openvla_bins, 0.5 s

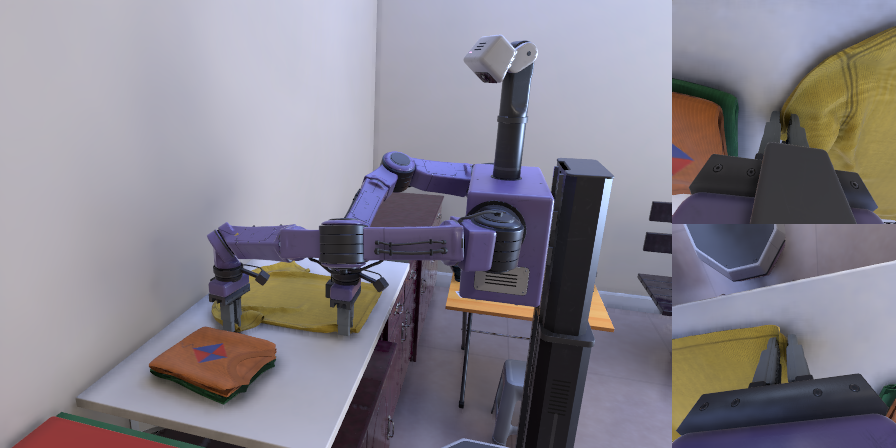R 22 247 1186, -1 95 30, -29 29 -91, 14. L -252 241 1207, 0 96 29, 45 -26 85, 14. Base. Camera 610, 0 -95 -30

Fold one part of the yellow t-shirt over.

130 127 133 128 128 128 5 130 127 132 129 128 128 3 128 128 128
